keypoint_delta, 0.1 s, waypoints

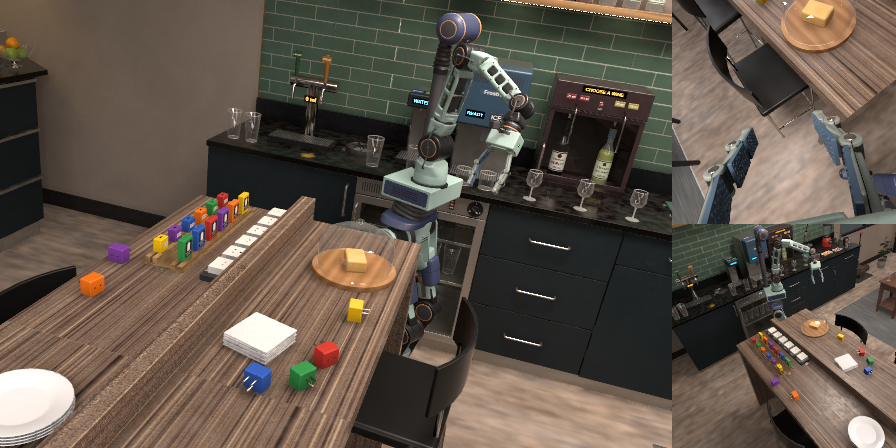R 538 586 1857, -36 82 -44, -76 1 65, 74. Base. Camera 842, 5 39 92, 99 -12 0

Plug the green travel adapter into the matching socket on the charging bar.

R500501500501500501500499500 B584511440
